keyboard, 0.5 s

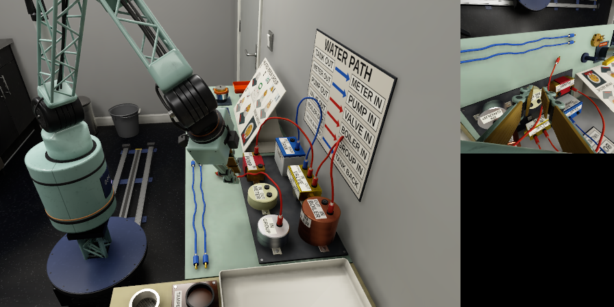R 7 561 748, 27 87 42, 16 -47 87, 24. Camera 701, 0 55 84, 100 0 0

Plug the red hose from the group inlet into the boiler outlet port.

> a15 r4 w44 i4 e6 j10
